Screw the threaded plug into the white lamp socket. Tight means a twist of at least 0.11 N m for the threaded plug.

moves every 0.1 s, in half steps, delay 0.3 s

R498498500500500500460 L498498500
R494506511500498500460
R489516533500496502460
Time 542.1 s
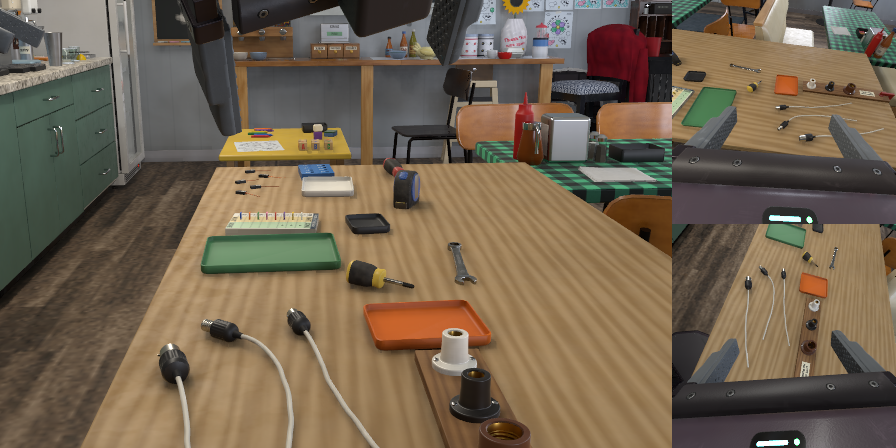C516 R499508349495567574592474530110e444464249 L420505448588547511513500401110e285486435

R487524553498494502500
R485530567498492502500 L498500500
R481536576497490504460
R478540584497488504464
R478544588497488504500e594502553
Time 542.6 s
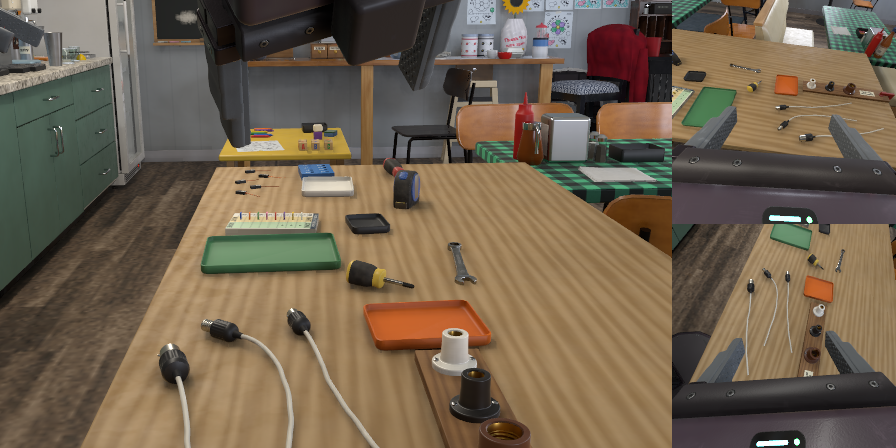C516 R497511356492568573591475533096e450464250 L420505448588547511513500401110e285487435

R476546590497488504500
R475546592497488504500
R475548592497486506500
R475548592497486506500
R476548590497486504500
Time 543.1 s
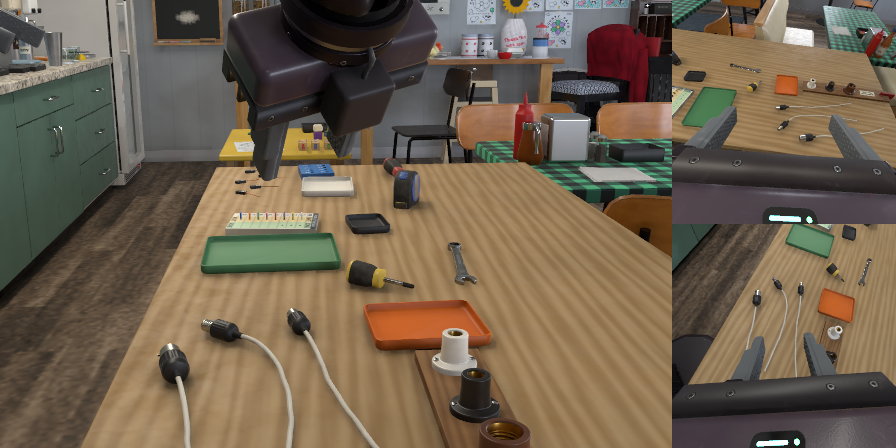C516 R492523379481569570588480544046e474464263 L420505448588547511513500401110e285486435

R476550588497486504500
R474550587497486506500
R474554587499484506500
R474554585499484506500
R472556583499482508500
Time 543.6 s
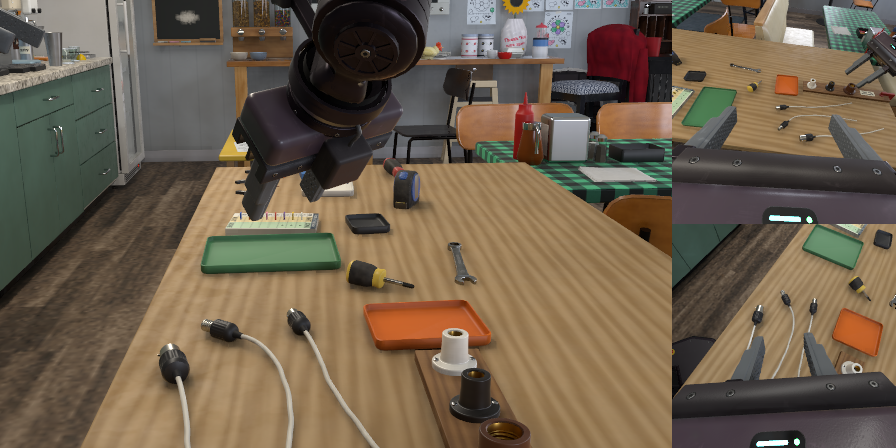C516 R486538407466570563581487557046e496462289 L420505448588547511513500401110e285486435

R473558581499482508500e507526626
R474562575497482508500
R474562569499482508500
R474560557499482508500
R476556543499484506500
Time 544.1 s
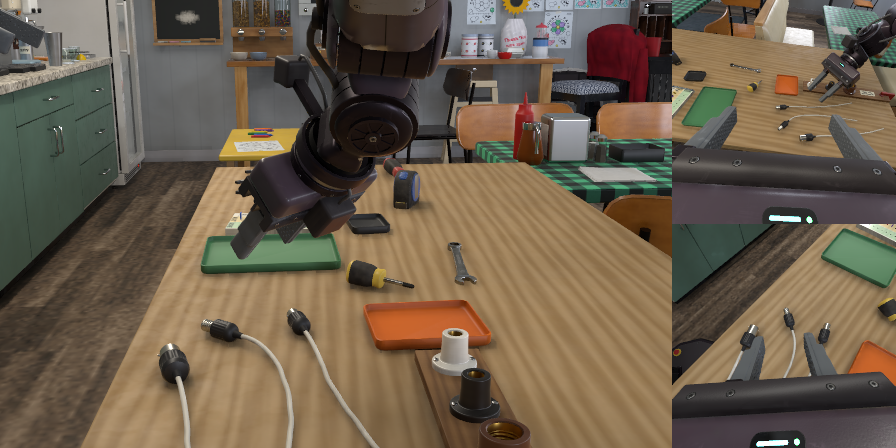C516 R479555431451568555571494571046e504468322 L420506448588547511513500401110e285486435

R480548530499486504500
R484542516499490504500
R491528509502494502500
hold
R500500498500500500500
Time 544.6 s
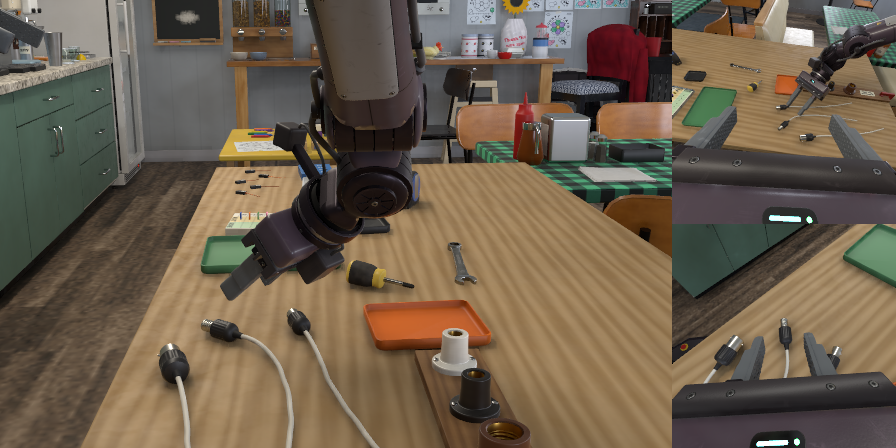C516 R473569444439565546560499580046e497478348 L420505448588547511513500401110e285486435

hold
R498498498
R492508501
R485522508
R480532511
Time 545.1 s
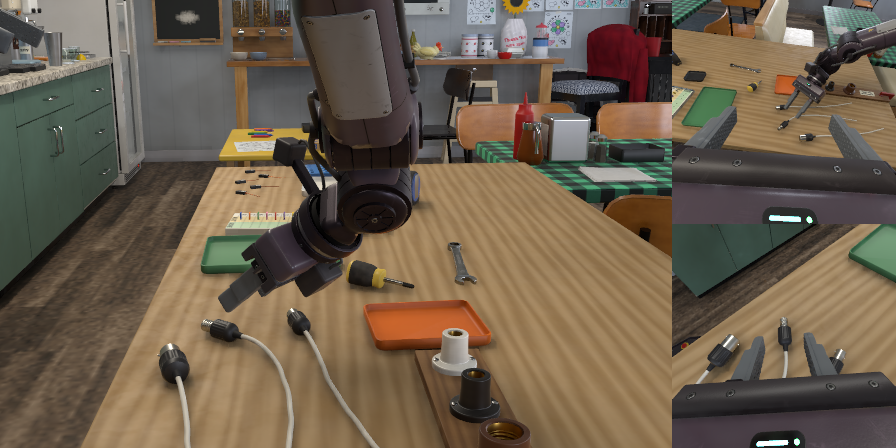C516 R472573445437564544557500582046e495481352 L420505448588547511513500401110e285486435

R478532511
R481530509
R485526508
R487520504 L499498496
R490516503
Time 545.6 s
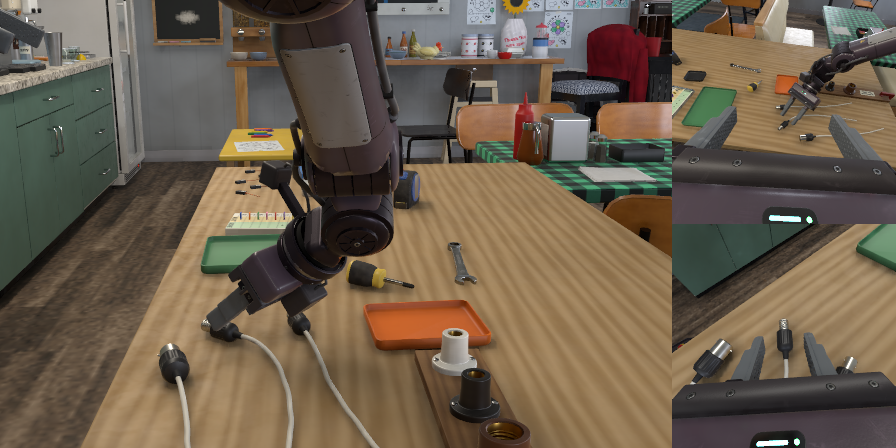C516 R468580448437564544557500582046e491486356 L420505448588547511513500401110e285486435

R494510501
hold
hold
R498498498500500500493
hold
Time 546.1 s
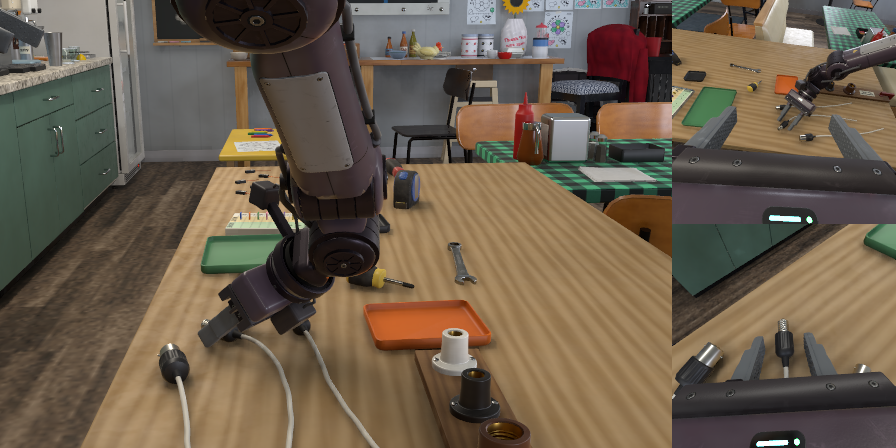C516 R466585450437564544557500582046e488490359 L420505448588547511513500401110e285486435

hold
R501498496
R501498496500500500493
hold
R498498498500500500493
hold
R500498498500500500493
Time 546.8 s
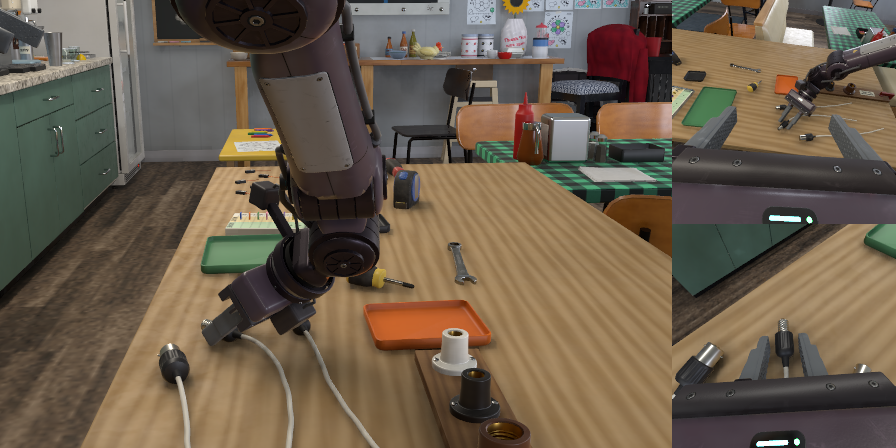C516 R466585450437564544557500582033e488490359 L420505448588547511513500401110e285486435

hold
R498498498500500500493
hold
R498498498502500500493
hold
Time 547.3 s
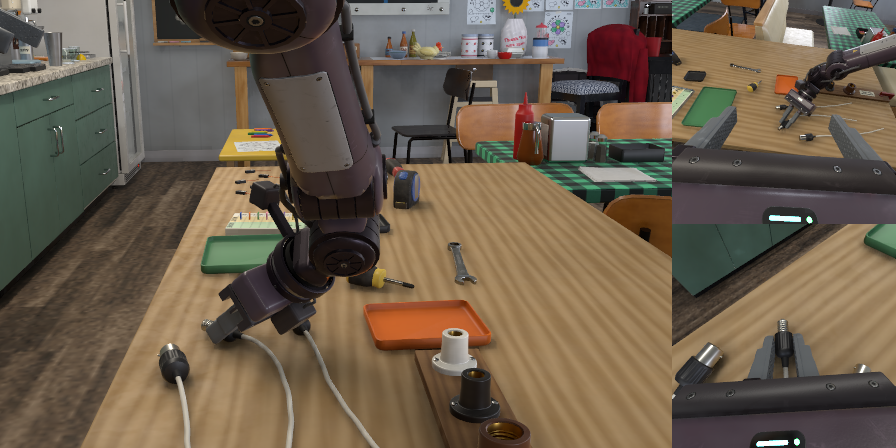C516 R466585450437564544557500582021e488490359 L420505448588547511513500401110e285486435

R501498496
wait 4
R499496496
hold
hold
R501494496
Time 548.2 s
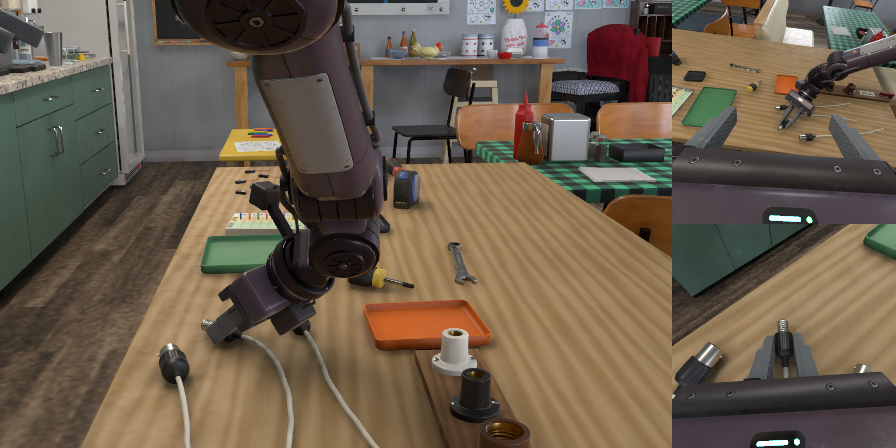C516 R466585450437564544557500582021e488490359 L420505448588547511513500401110e285486435

R503478496
R505458497498502500500
R513442492496506501500
R522434487489512507500
R539430483474530515500
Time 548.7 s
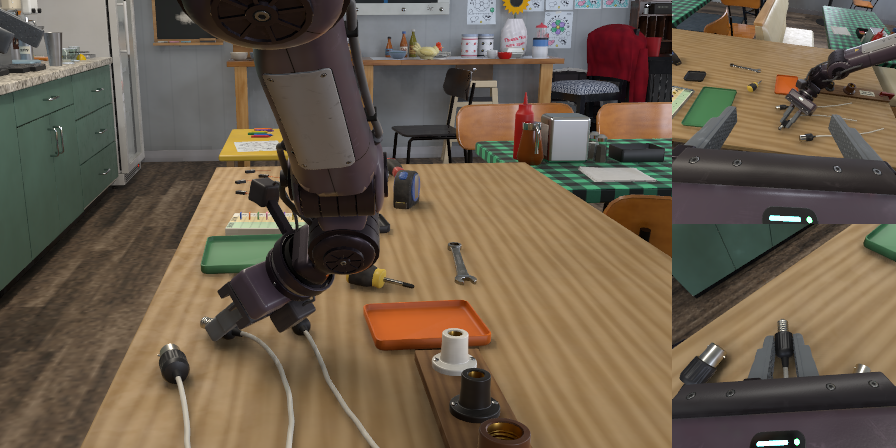C516 R466583449437564544557500582021e489489358 L420505448588547511513500401110e285486435

R549432479461546523500
R554442477454556530500
R553456479453560532500
R553468479453560532500
R553474479453562534500
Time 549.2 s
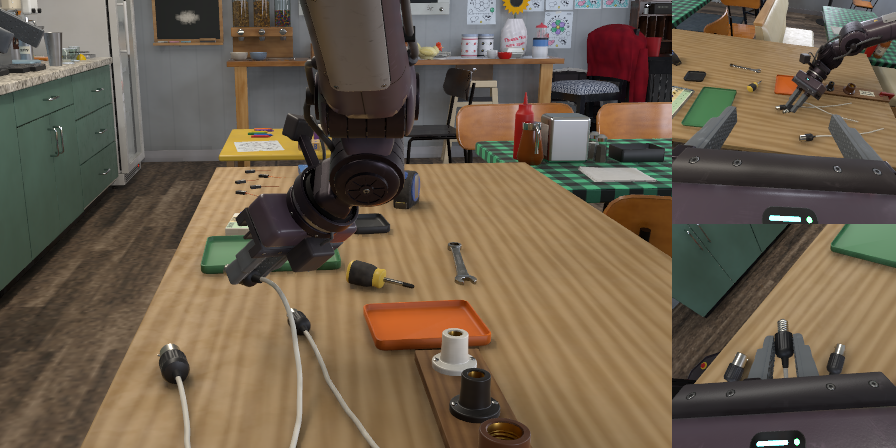C516 R472568447440566546570516569021e497478348 L420505448588547511513500401110e285486435

R551476479453564534500
R549480479455564534500
R549484479457564534500
R547488480457564534500
R547490480459564535500
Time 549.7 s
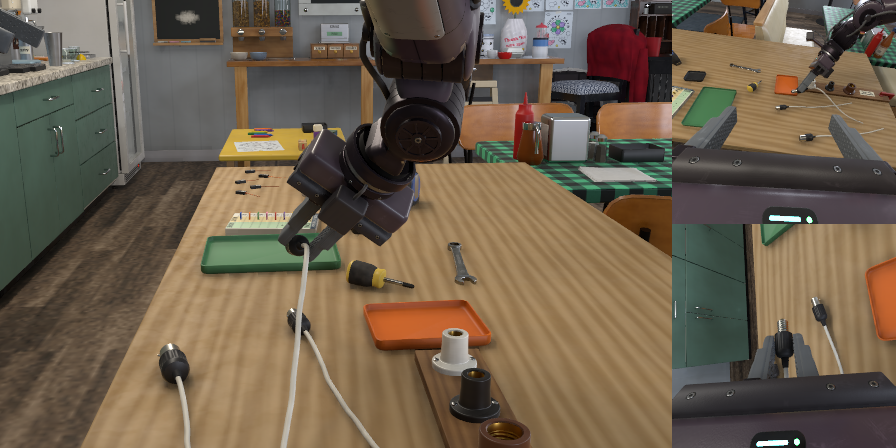C516 R489557441447569549579562498021e500477339 L420505448588547511513500401110e285486435

R547492480459566537500
R547494480461566537500
R547496480463566535500
R547500480463566537500
R547502480465568538500
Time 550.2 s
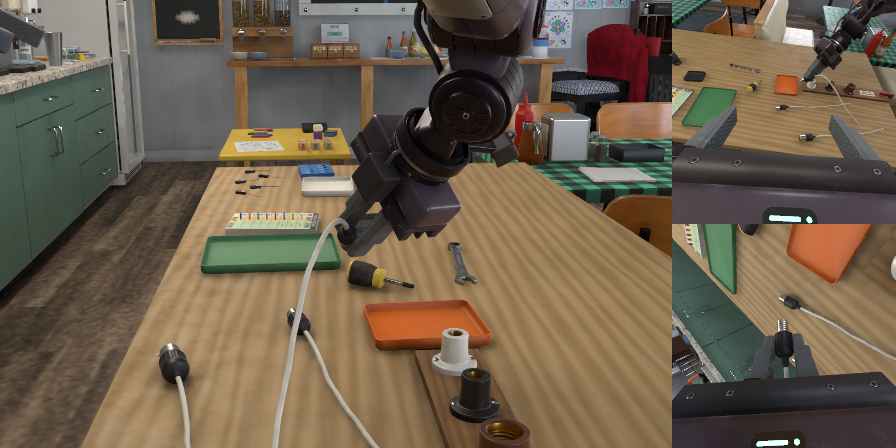C516 R503554435454572551532567433021e501478335 L420505448588547511513500401110e285486435

R545506480465568538500
R545508480467568538500
R545514482469568538500
R543520482471566536500
R532528486478552529500
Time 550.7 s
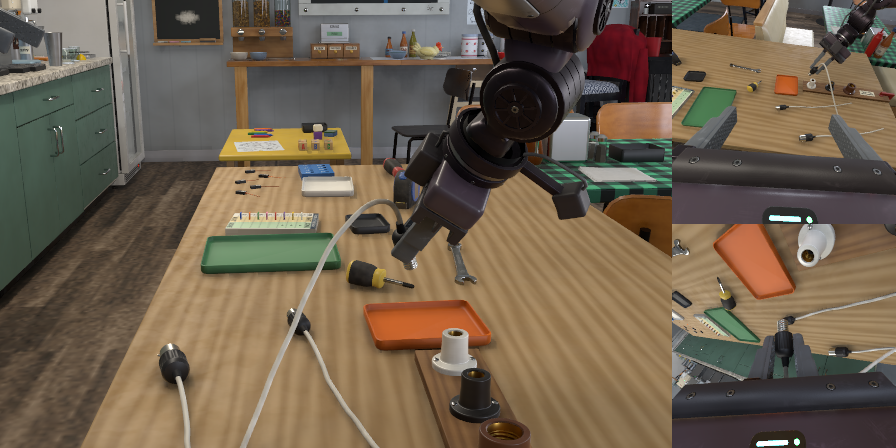C516 R516555430461575553460538417021e500481334 L420505448588547511513500401110e285486435

R522534489485536520500
R509520495492518511500
hold
hold
hold
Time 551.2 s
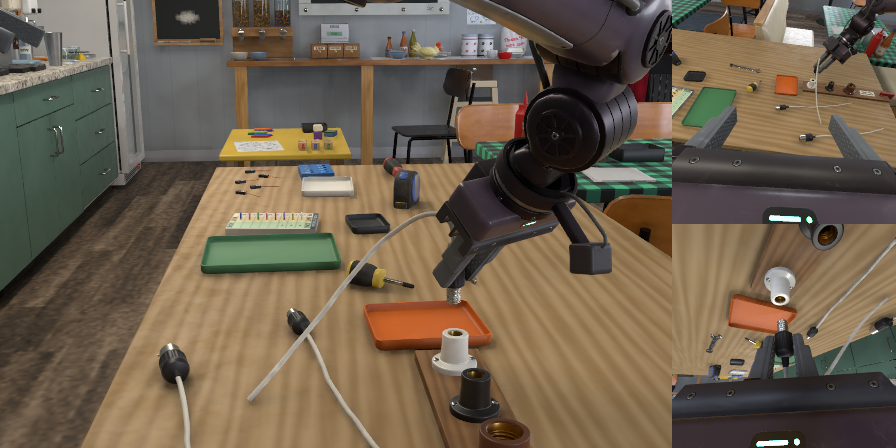C516 R527562426466576555416502446021e498485338 L420505448588547511513500401110e285486435

hold
R496498497
hold
R494498497
hold
hold
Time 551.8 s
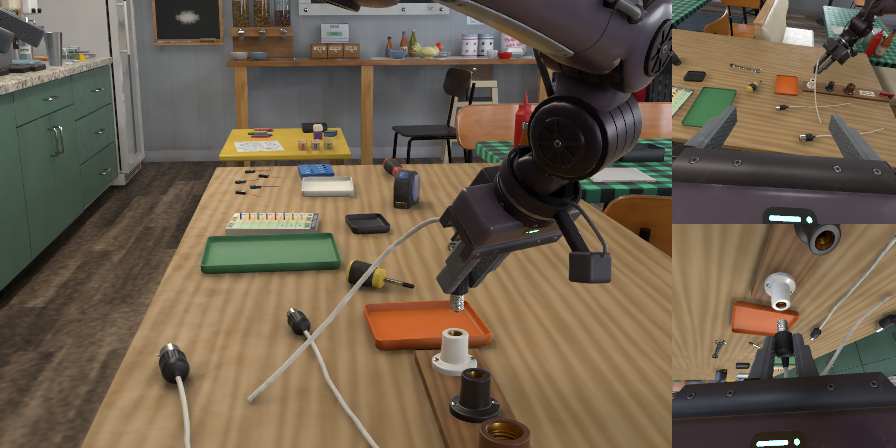C516 R527562426466577555415500448021e498485339 L420505448588547511513500401110e285486435

hold
R496510499
R498522502
R498522500
R498516498498502500500
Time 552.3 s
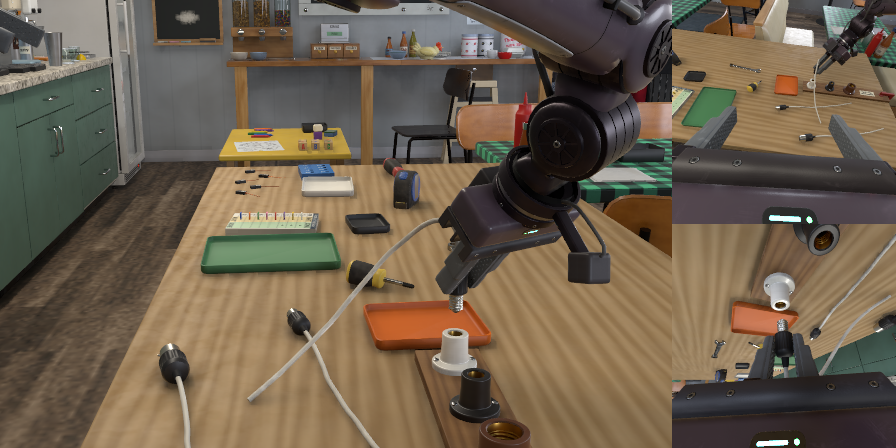C516 R527563426466577555415500448021e498485339 L420505448588547511513500401110e285486435

R497514495
R494512497500500500500
R496512497
R496512497
R496510497
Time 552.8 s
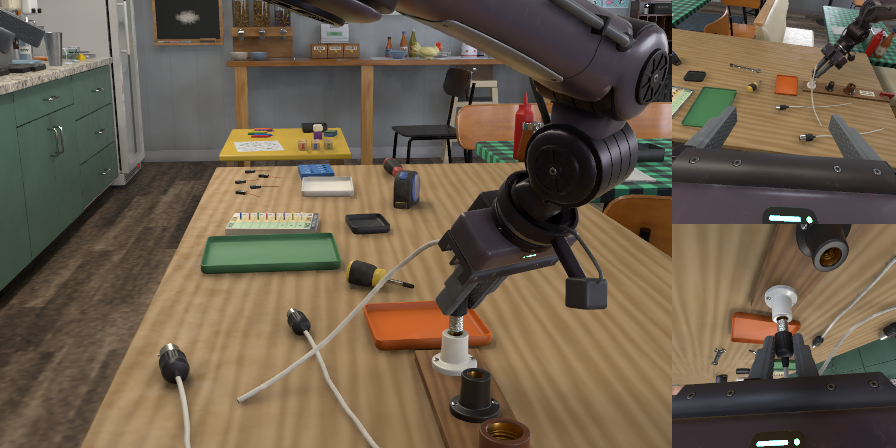C516 R527568426467577555414499448021e496486343 L420505448588547511513500401110e285486435

R494508497500502500500
R492504497500514500500
R494504497500528500500
R494504497500536500500
R496502497500538500500
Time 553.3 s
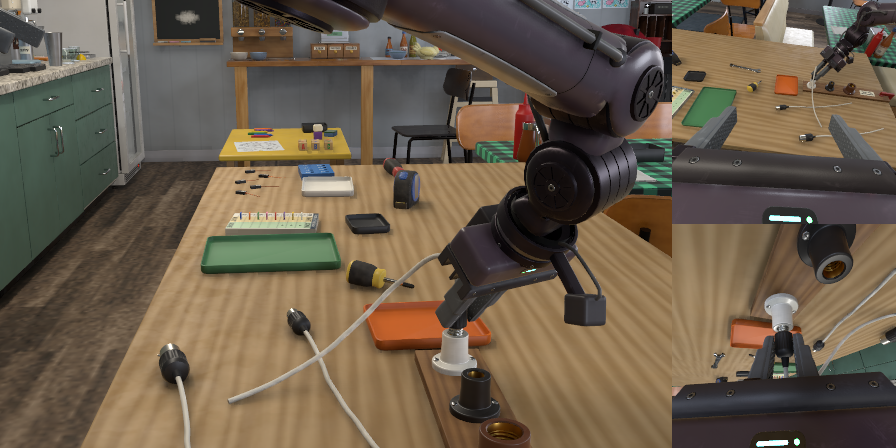C516 R527571426466577555414499448021e495487346 L420505448588547511513500401110e285486435

R496502497500536500500
R494502497500536502500
R494502497500538502500
R494502497500538502500e494510469
R494502497500536502500
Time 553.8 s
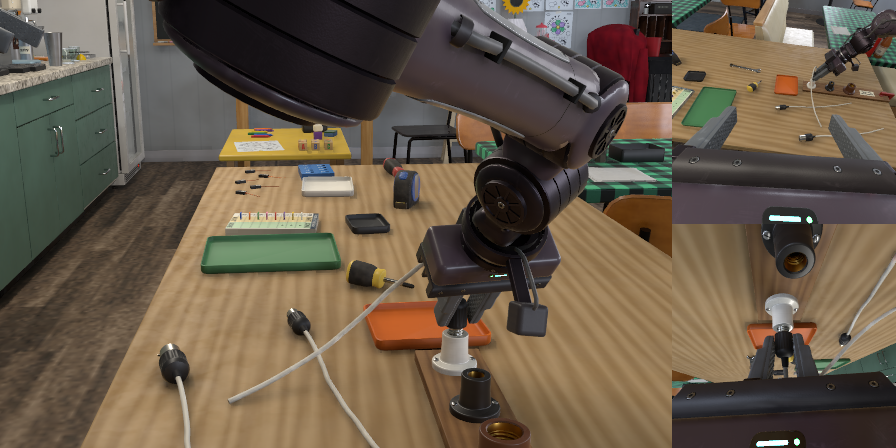C516 R528571426488577563402500481021e496495324 L420505448588547511513500401110e285486435

R494502497500536502500
R494502497500536502500
R494502497500536502500
R494502497500536502500
R494502497500536502500
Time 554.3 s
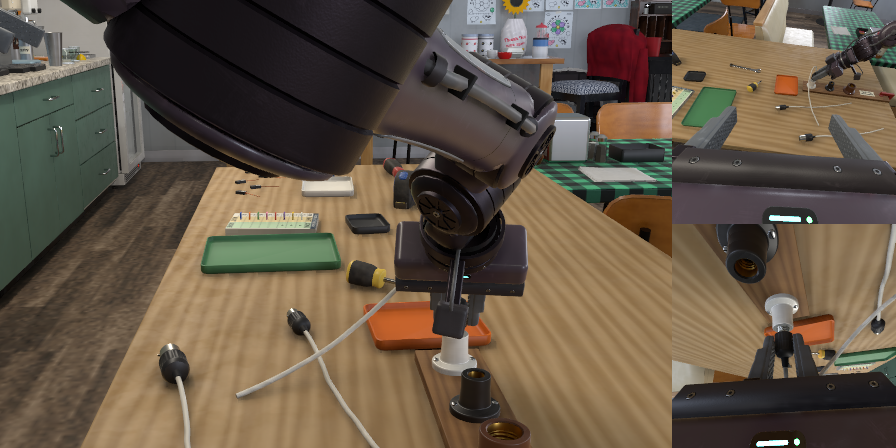C516 R528571426509577564401500514021e493498314 L420505448588547511513500401110e285486435

R494502497500538502500
R494502497500538500500
R494502497500536500500
R494502497502536502500
R494502497502536502500
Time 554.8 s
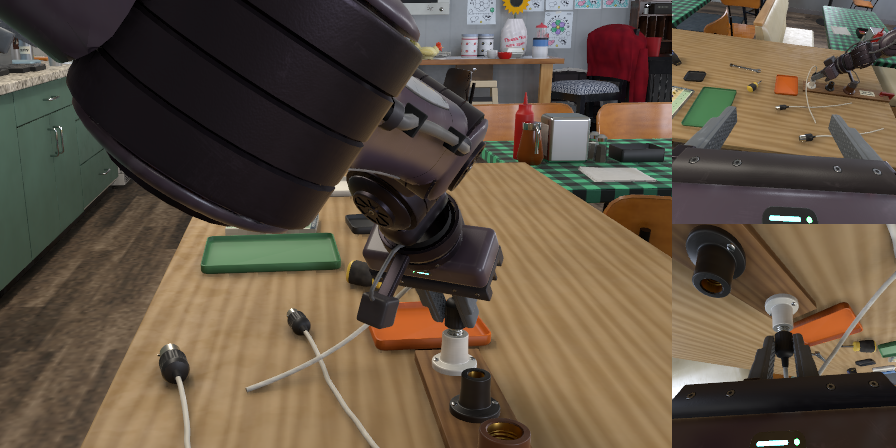C516 R528572426531577557412500548021e491502313 L420505448588547511513500401110e285486435

R494502497500536502500
R494502497500536502500
R494502497500536502500
R494502497500524502500
hold
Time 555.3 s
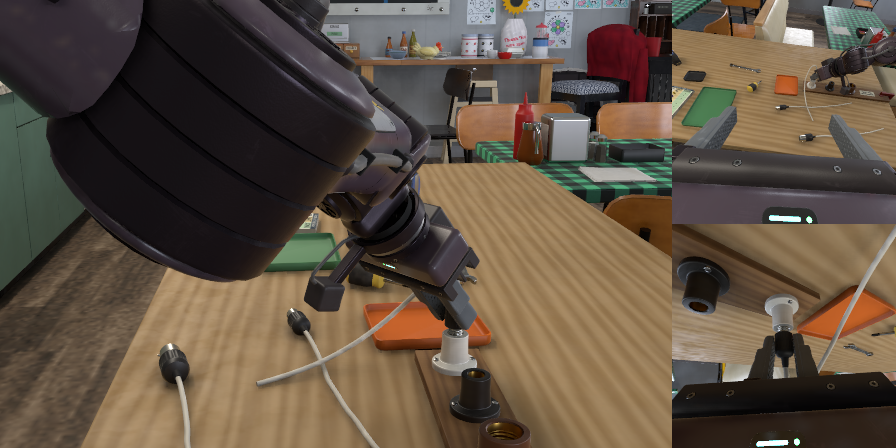C516 R528572426550576541437500577021e487508317 L420505448588547511513500401110e285486435

hold
R494502497500498502517
hold
hold
hold
R500496500500498500500
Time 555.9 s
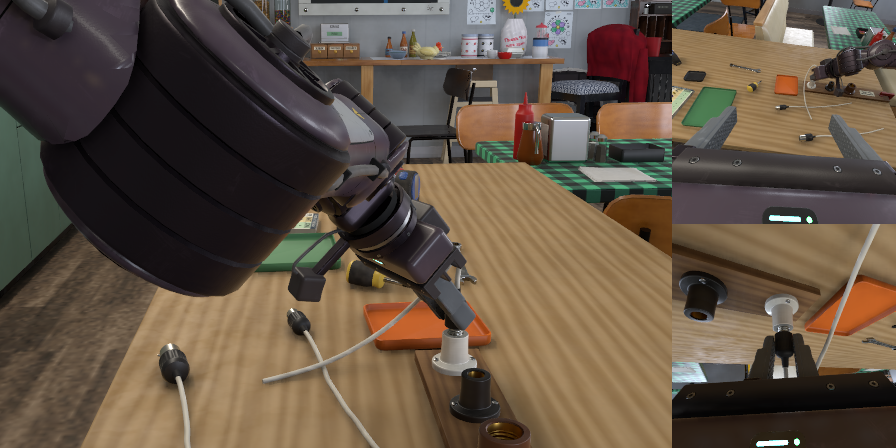C516 R528572426555576534448500585021e485511321 L420505448588547511513500401110e285486435

R500496500495474505500e510486497
R500496498488446513500
R501496494484432516500
R499500494480430515500
R501500496478428513500
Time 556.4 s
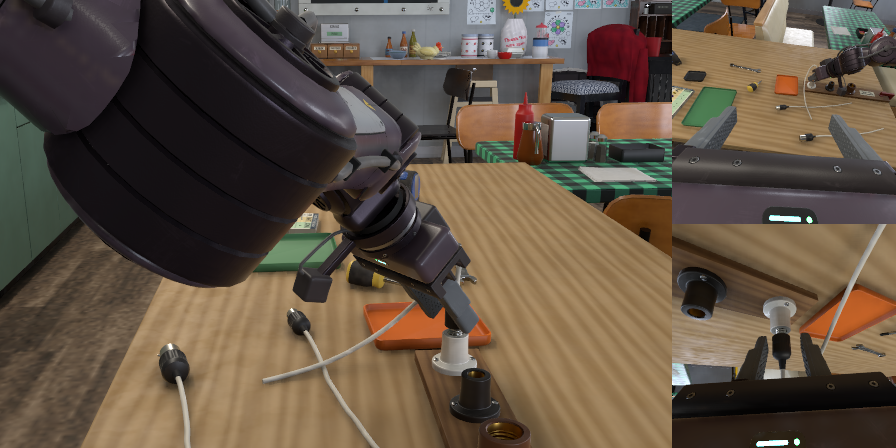C516 R527572427547579539436501577038e486510320 L420505448588547511513500401110e285486435

R498500500476426511500
R498498500475426507500
R496498497475426503500
R496498497474426498500
R496498497475426494500
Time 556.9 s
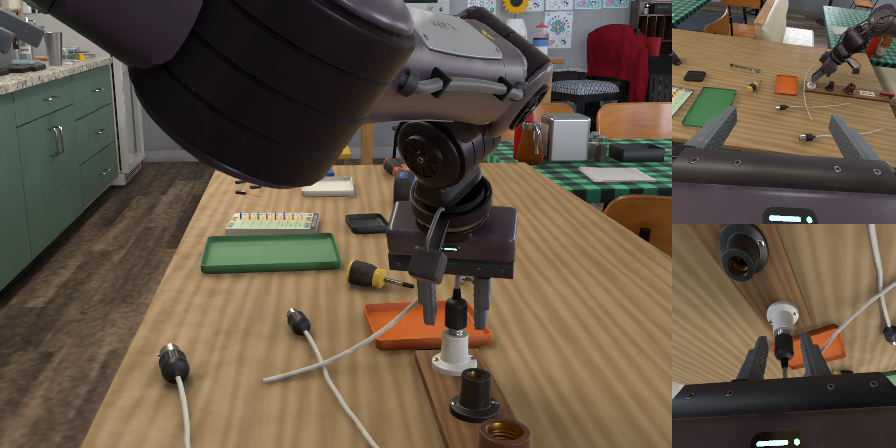C516 R528572426508591540402501519038e492502327 L420505448588547511513500401110e285486435

R498496498481442493500
R501498496489462494500
R499498496491472495500
R497498495493474495500
R504494501493474493500
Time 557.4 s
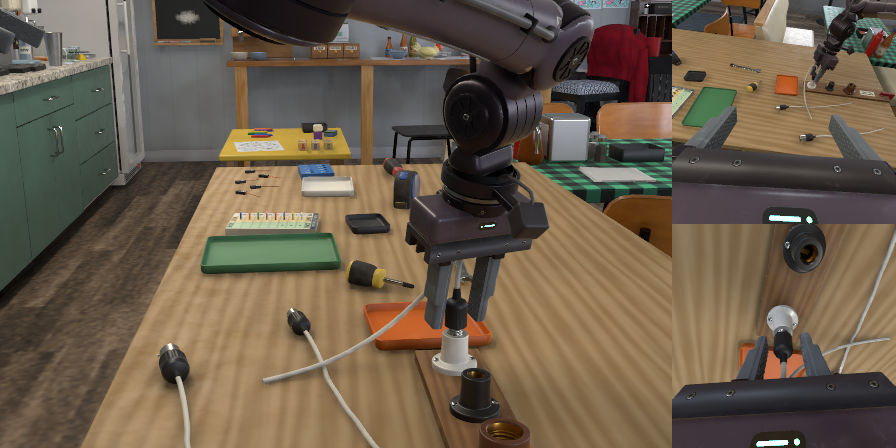C516 R527573426491598519409500458038e491489353 L420505448588547511513500401110e285486435

R502496498491470491500
R491498495489458490500e473482539
R489502490487448488500e490502511
R487504488486434488500e499520494
R495500493493424489500e505530480
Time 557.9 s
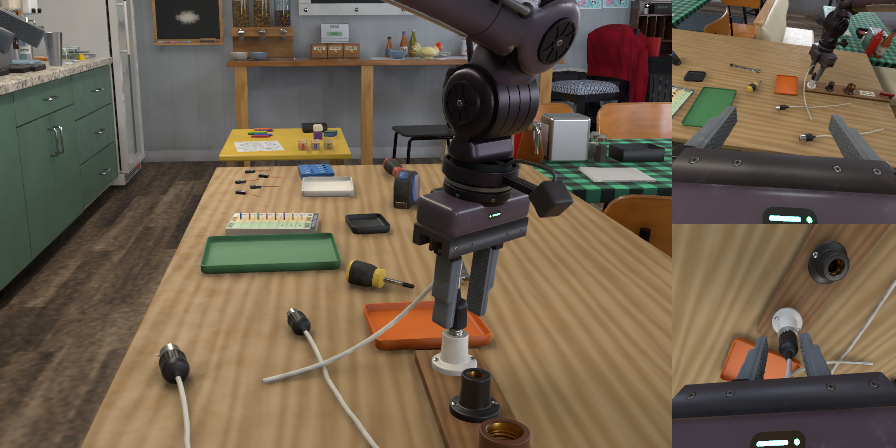C516 R529572427494599510425502434038e484481369 L420505448588547511513500401110e285486435

R497498492497418494500e507530477
R497496494499412496500e502526484
R497498495500428498500
R496498497502464500500
hold
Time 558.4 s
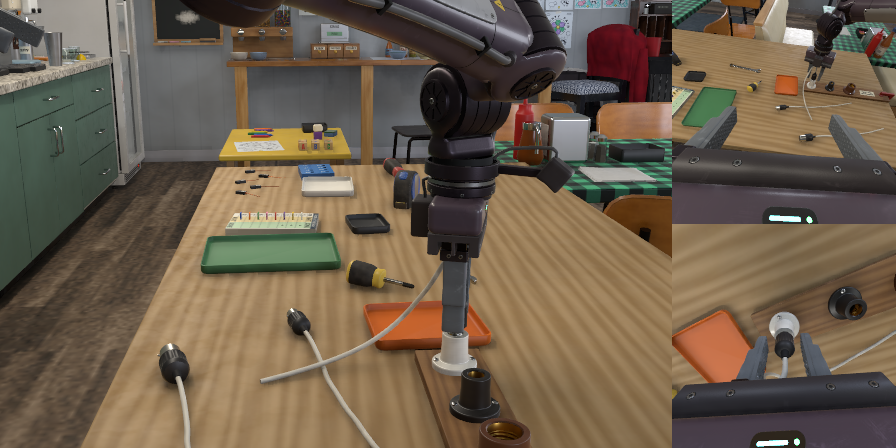C516 R528573426500600500484500401038e484486367 L420505448588547511513500401110e285486435

hold
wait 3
R499498494
hold
R497496495
hold
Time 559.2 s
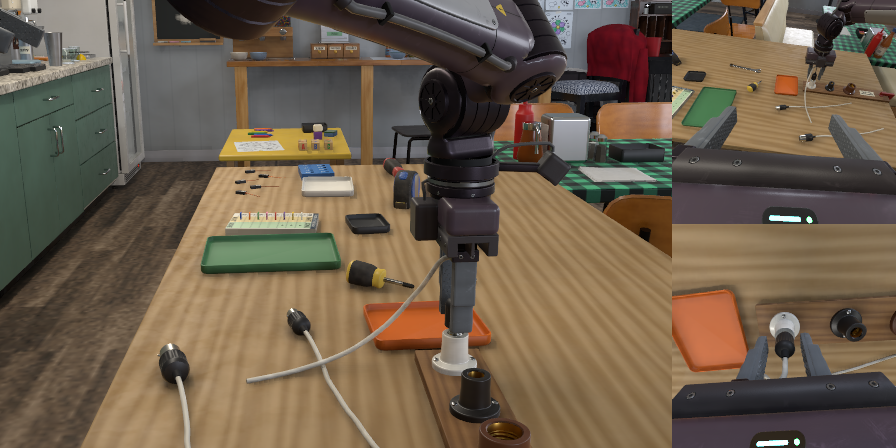C516 R528573426500600500508500400038e484488365 L420505448588547511513500401110e285486435

hold
hold
R497498495500500500493
hold
hold
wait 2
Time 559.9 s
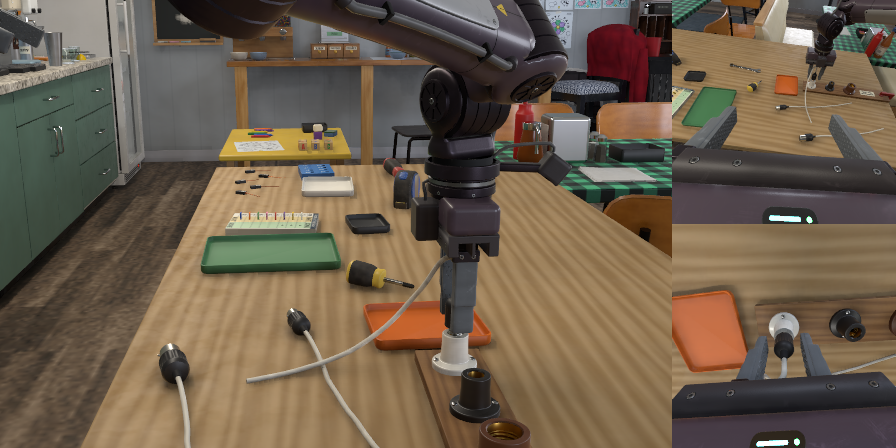C516 R528573426500600500508500400038e484488365 L420505448588547511513500401110e285486435

R497498495500500500493
hold
R497498495500500500493
hold
R497496495500500498493
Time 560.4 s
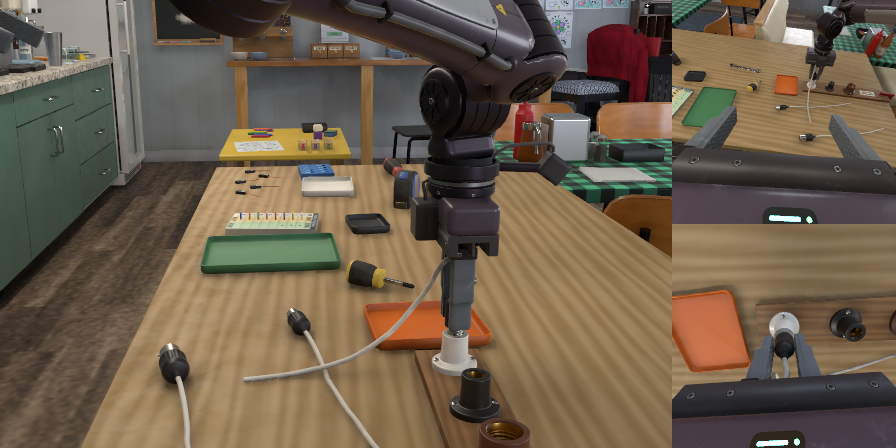C516 R528573426500600500508500400024e484487366 L420505448588547511513500401110e285486435

hold
R497496495500500500493
R497496495502522500500
R497498495502564500500
R497498495500596500500
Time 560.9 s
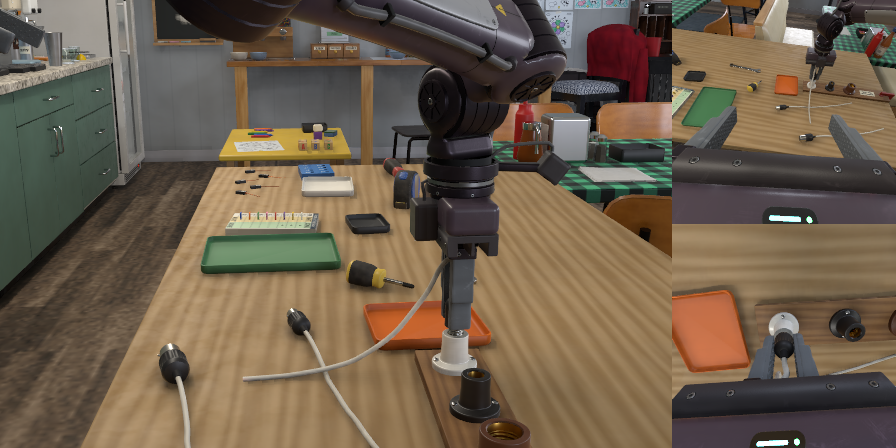C516 R528573426500600500508500400021e484488365 L420505448588547511513500401110e285486435

R497498495500608500500e494512497
R497498495502610500500
R497498495500608500500
R497498495500608500500
R497498495500610500500
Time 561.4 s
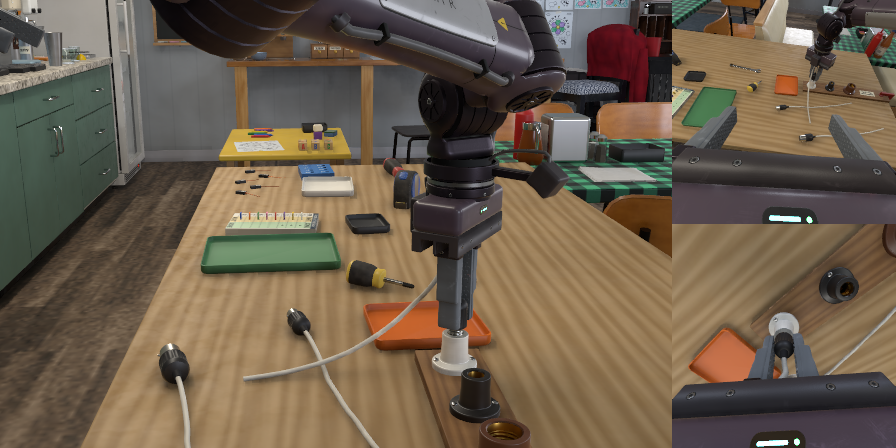C516 R528573426500600500439500421021e484490364 L420505448588547511513500401110e285486435

R497498495500610500500
R497498495500608500500
R497498495500610500500
R497498495500610500500
R497498495502608500500
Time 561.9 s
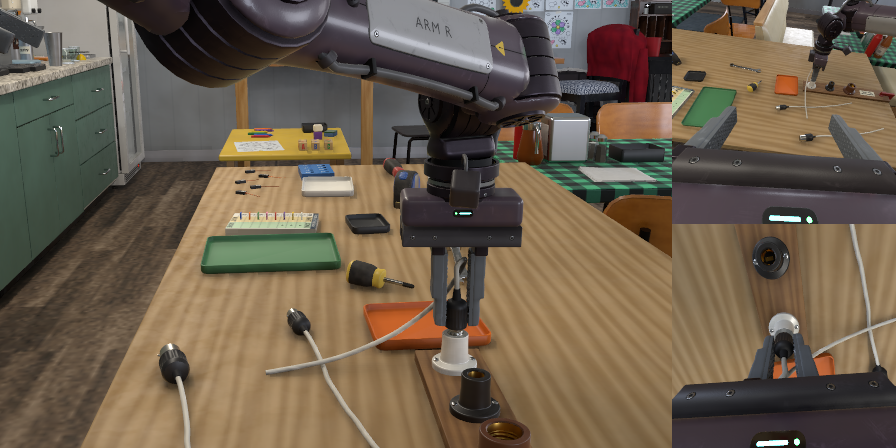C516 R528573426500600500401500513021e483495362 L420505448588547511513500401110e285486435

R497498495500608500500
R497498495500608500500
R496498497500608500500
R496498497500610500500
R496498497500610500500
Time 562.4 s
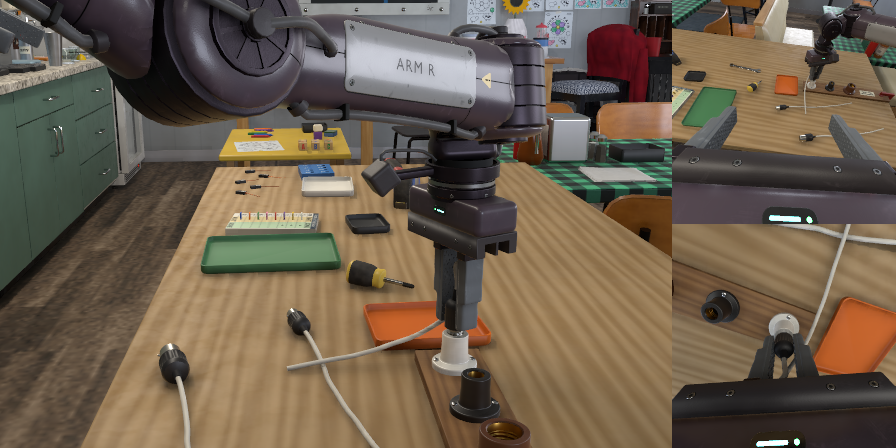C516 R528573426500600500461500592021e479502360 L420505448588547511513500401110e285486435

R496498497500608500500
R496498497500608500500
R496498497500608500500
R496498497500608500500
R496498497500588500517
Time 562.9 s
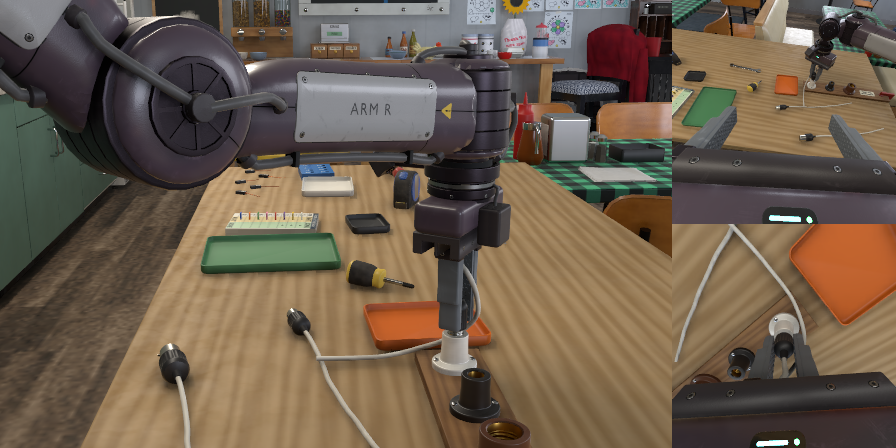C516 R528573426500600500560500580021e471511359 L420505448588547511513500401110e285486435

R496498497500544500500
hold
hold
hold
hold
